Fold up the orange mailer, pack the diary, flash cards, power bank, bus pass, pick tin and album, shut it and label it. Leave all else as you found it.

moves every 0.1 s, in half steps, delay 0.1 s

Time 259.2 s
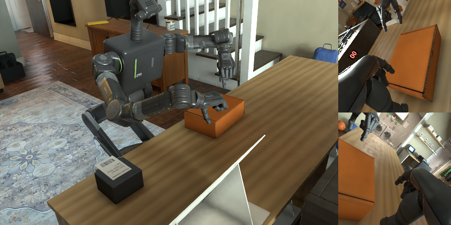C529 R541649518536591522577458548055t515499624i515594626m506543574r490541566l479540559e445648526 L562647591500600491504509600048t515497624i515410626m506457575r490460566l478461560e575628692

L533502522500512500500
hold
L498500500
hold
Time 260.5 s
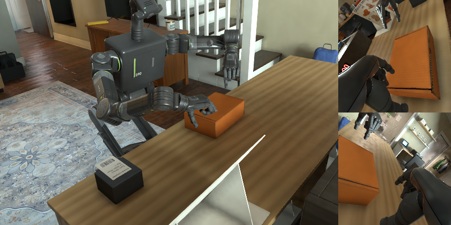C529 R526649512539591517582458538055t515499624i515594626m506543574r490541566l479540559e432648532 L561647583498600491522509597048t515497624i515410626m506457575r490460566l478461560e582628683

B495522431
B495521434
B496518441
R498500502 B497515451
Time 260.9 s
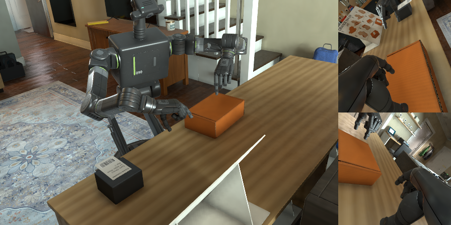C529 R500649505541591509588458520055t515499624i515594626m506543574r490541566l479540559e412648545 L549647568496600492541509591048t515497624i515410626m506457575r490460566l478461560e590628661

B497511464
B498507478
hold
hold
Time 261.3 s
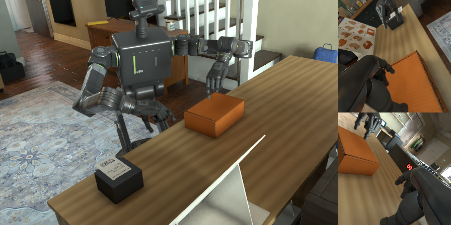C529 R486649504542591504590458509055t515499624i515594626m506543574r490541566l479540559e403648553 L542647561495600493552509585048t515497624i515410626m506457575r490460566l478461560e593628648

hold
hold
hold
hold
Rt500499500i500501500m500500502r500499501
